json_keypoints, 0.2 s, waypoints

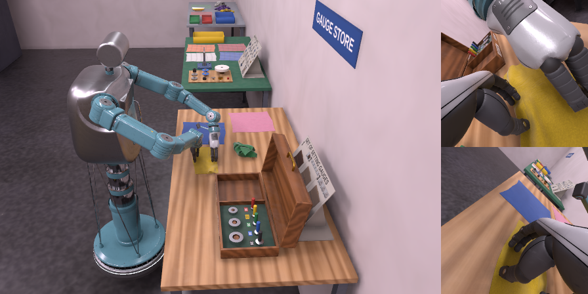R 436 -9 19, 0 0 -100, 13 99 0, 40, tips 15 19 125, 24 74 125, 7 75 125. L 535 -10 19, -1 0 -100, -11 99 0, 39, tips 15 -20 125, 24 -75 125, 6 -74 125. Base. Camera 470 -1682 1143, 5 84 -53, 100 -6 0
{"right": {"points": [436.7, -8.7, 139.2, 432.5, -38.5, 19.2, 440.2, 20.8, 19.2], "thumb": [15.0, 19.5, 124.5], "index": [24.2, 73.9, 125.1], "middle": [6.8, 74.6, 125.1]}, "left": {"points": [535.9, -10.0, 139.0, 532.1, 19.7, 19.0, 538.4, -39.5, 18.9], "thumb": [15.0, -19.7, 124.8], "index": [23.5, -74.5, 125.4], "middle": [6.4, -73.9, 125.3]}, "base": [0.0, 0.0, 0.000]}

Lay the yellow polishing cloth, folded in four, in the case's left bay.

{"right": {"points": [436.8, -8.8, 135.8, 432.5, -38.7, 15.9, 440.3, 20.8, 15.8], "thumb": [15.2, 19.2, 124.5], "index": [24.2, 74.0, 125.1], "middle": [6.8, 74.7, 125.1]}, "left": {"points": [535.9, -10.3, 137.0, 531.9, 20.3, 17.0, 538.4, -40.4, 16.9], "thumb": [15.0, -19.6, 124.8], "index": [24.5, -74.5, 125.4], "middle": [6.4, -74.4, 124.9]}, "base": [-0.1, 0.0, 0.000]}
